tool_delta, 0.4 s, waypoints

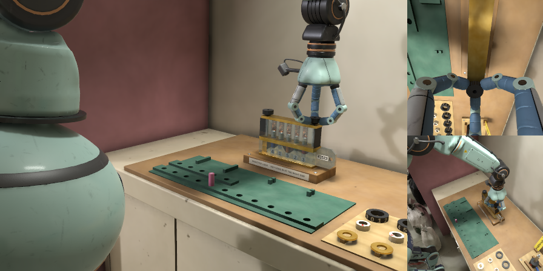R 250 219 916, -1 100 0, 95 1 31, 21, tips 0 -19 132, 15 9 132, -16 9 131. Base. Camera 341, 0 26 97, 100 -1 0

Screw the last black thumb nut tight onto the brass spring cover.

R500499499500500602485t500507496i490495494m508493495 B500500500
